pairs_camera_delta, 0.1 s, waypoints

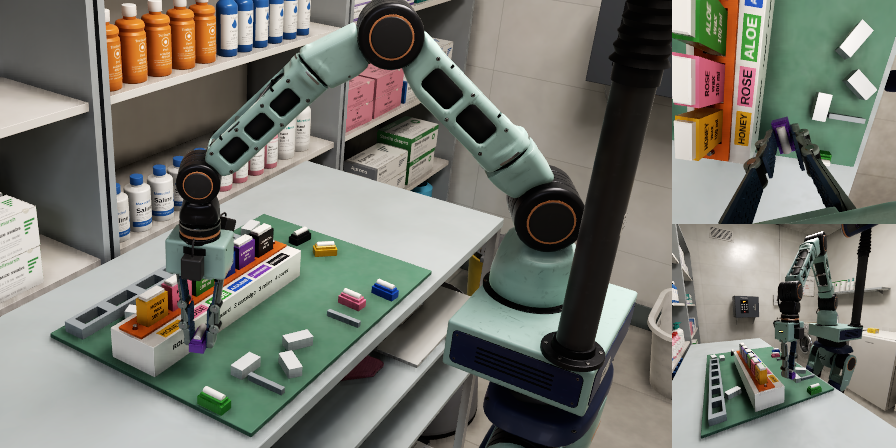R -225 179 1326, -7 89 44, 99 12 -9, 24. Base. Camera 847, 6 -90 -44

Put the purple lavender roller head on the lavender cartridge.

position x=+11 y=-59 z=+39 rotation rx=+0.0 ry=+1.9 rz=+0.7 grip=-23 | base forward=+0 left=-1 turn_left=+0.0
